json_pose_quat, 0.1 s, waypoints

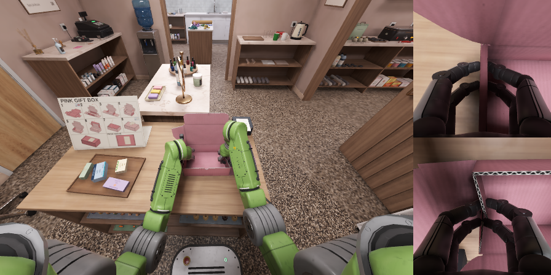R 529 -117 45, 18 0 -98, -1 100 0, 0, tips 18 -2 144, 18 12 145, -18 6 143, -18 -8 144. L 572 107 34, 55 -1 -84, -1 -100 0, 3, tips 18 11 144, 18 -8 142, -18 -9 141, -18 11 141. Base. Camera 112 -2 658, 69 -1 -73, -2 -100 0
{"right": {"position": [0.529, -0.117, 0.045], "rotation": [0.090, -0.003, 0.996, 0.000], "gripper": 0.000, "thumb": [0.018, -0.002, 0.144], "index": [0.018, 0.012, 0.145], "middle": [-0.018, 0.006, 0.143], "ring": [-0.018, -0.008, 0.144]}, "left": {"position": [0.572, 0.107, 0.034], "rotation": [0.002, 0.958, -0.004, 0.285], "gripper": 0.003, "thumb": [0.018, 0.011, 0.144], "index": [0.018, -0.008, 0.142], "middle": [-0.018, -0.009, 0.141], "ring": [-0.018, 0.011, 0.141]}, "base": [0.000, 0.000, 0.000]}

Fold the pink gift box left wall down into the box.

{"right": {"position": [0.529, -0.117, 0.042], "rotation": [0.089, -0.002, 0.996, 0.000], "thumb": [0.018, 0.007, 0.139], "index": [0.018, 0.003, 0.142], "middle": [-0.018, -0.006, 0.137], "ring": [-0.018, 0.006, 0.137]}, "left": {"position": [0.573, 0.108, 0.035], "rotation": [0.003, 0.958, -0.003, 0.285], "gripper": 0.000, "thumb": [0.018, -0.007, 0.135], "index": [0.018, 0.013, 0.132], "middle": [-0.018, 0.007, 0.134], "ring": [-0.018, -0.002, 0.135]}, "base": [-0.001, 0.000, 0.000]}
